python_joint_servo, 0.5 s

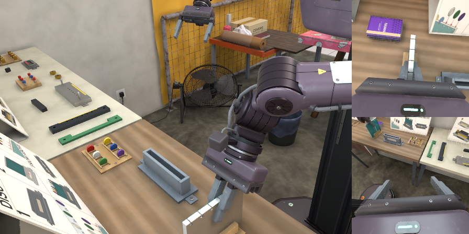R joints -2 134 -94 118 56 33 -102, 247 -493 1082, 66 37 -66, 53 -85 6, 110. L joints 64 30 -78 82 -59 -47 -50, 622 119 948, 53 6 -85, 11 -99 -1, 12. Torso joints 837. Base. Camera 870 437 1402, -43 -75 -51, -84 53 -7
right.servo_j([-0.034, 2.346, -1.637, 2.059, 0.977, 0.584, -1.774])
right.gripper.move(0.110)
left.servo_j([1.109, 0.520, -1.364, 1.433, -1.026, -0.815, -0.871])
left.gripper.move(0.012)
torso.move(0.837)
base.move(0.000, 0.000, 0.000)

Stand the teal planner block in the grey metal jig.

left.servo_j([1.186, 0.550, -1.300, 1.523, -1.150, -0.724, -0.940])
left.gripper.move(0.000)
